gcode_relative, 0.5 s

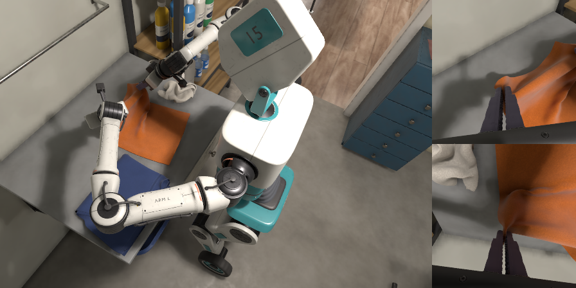R 577 -73 293, 63 3 -78, -5 100 0, 6. L 595 143 302, 56 -29 -78, -46 -89 0, 6. Base. Camera 3 602 1201, 16 -53 -83, -88 -45 12

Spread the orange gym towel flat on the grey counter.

T1 G91 G1 X33.1 Y0.3 Z-33.3 A-0.1 B0.5 C-2.8 S7.2
T2 G91 G1 X36.3 Y-0.7 Z-37.3 A0.3 B0.8 C-0.1 S7.5
